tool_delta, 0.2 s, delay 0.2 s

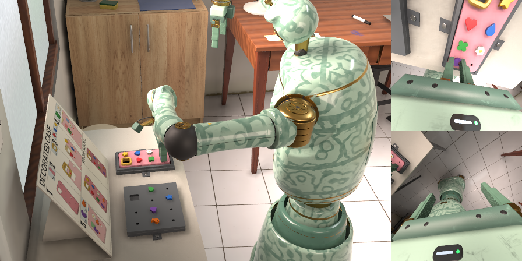R 99 663 1581, 0 100 0, 26 0 97, 110. L -79 947 1272, 0 100 0, -25 0 97, 15. Base. Camera 984, 2 55 83, 100 -3 0

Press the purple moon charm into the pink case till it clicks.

R500500500 L500500501499500500515 B500500500
